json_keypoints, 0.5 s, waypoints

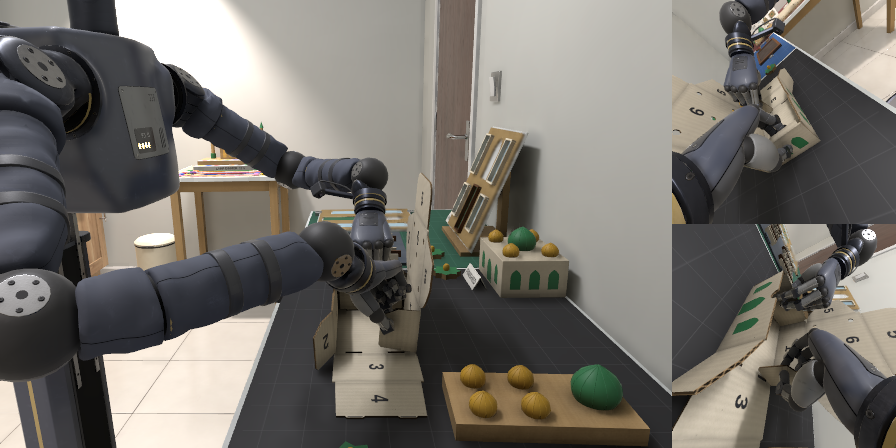R 534 -101 44, 48 14 -87, 3 98 18, 0, tips 15 36 107, 20 49 107, 7 45 62, -10 43 55, -22 42 51. L 476 46 52, 0 -12 -99, -5 99 -12, 3, tips 16 -42 122, 23 -61 124, 5 -60 124, -10 -43 56, -22 -41 51. Base. Camera 532 -797 378, -12 96 -24, 99 11 -2
{"right": {"points": [476.0, -117.5, 148.1, 533.2, -110.7, 42.3, 533.9, -91.1, 45.9], "thumb": [15.5, 35.6, 106.6], "index": [19.6, 49.5, 107.2], "middle": [6.6, 45.4, 62.4], "ring": [-9.8, 43.0, 55.4], "little": [-21.7, 41.9, 50.8]}, "left": {"points": [475.9, 59.9, 170.9, 475.9, 57.7, 50.3, 477.0, 34.4, 53.0], "thumb": [15.7, -42.0, 121.9], "index": [23.0, -60.7, 124.5], "middle": [4.7, -60.1, 124.1], "ring": [-10.1, -42.9, 55.9], "little": [-21.7, -41.4, 50.8]}, "base": [0.0, 0.0, 0.000]}

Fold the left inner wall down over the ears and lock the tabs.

{"right": {"points": [475.3, -116.8, 147.5, 532.3, -109.9, 41.6, 533.0, -89.6, 45.3], "thumb": [22.1, 57.6, 90.6], "index": [23.7, 32.3, 93.0], "middle": [6.5, 45.0, 62.1], "ring": [-10.3, 43.9, 55.3], "little": [-21.3, 41.9, 51.1]}, "left": {"points": [477.0, 47.9, 171.7, 477.2, 54.3, 51.5, 478.1, 34.3, 52.1], "thumb": [16.4, -69.4, 107.6], "index": [20.9, -44.2, 117.6], "middle": [5.2, -43.2, 114.8], "ring": [-10.5, -42.3, 55.6], "little": [-21.2, -41.4, 50.7]}}
